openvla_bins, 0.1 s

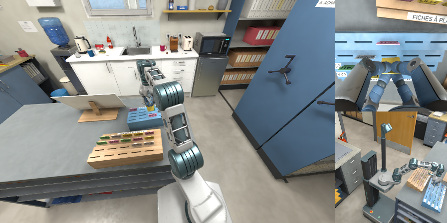R -124 -54 790, 0 72 70, -85 -37 38, 2, tips 0 -11 157, 11 0 157, 0 10 158, -11 0 157. Base. Camera 703, 0 -71 -70

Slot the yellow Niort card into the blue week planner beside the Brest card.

129 131 133 128 128 128 0 128 128 128 128 128 128 128 128 128 128 128 128 128 128 128
